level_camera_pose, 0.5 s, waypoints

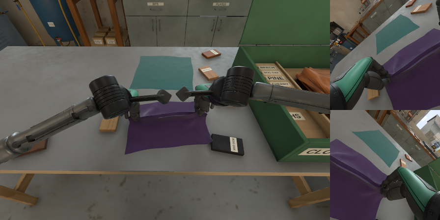R 117 384 332, 0 100 2, -10 -2 99, 0, tips 15 38 125, 22 50 126, 4 50 126, -13 47 122, -28 49 110. L -98 384 308, -1 100 3, 10 3 -99, 0, tips 16 -37 125, 23 -51 126, 4 -48 126, -13 -47 122, -28 -49 109. Base. Head 0 38. Camera 1234, 0 75 66, 100 0 0
R529596333500600502490498599000t500500500i500500500m500500500r500500500l500500500 L476596327499600503510503401000t500500500i500500500m500500500r500500500l500500500 B500500500 E500500

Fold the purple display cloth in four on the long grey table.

R528587333500600502492498600000t502516494i499490496m500495497r500501500l500501500 L474586329499600503508503400000t500482493i498509496m501505497l500499500
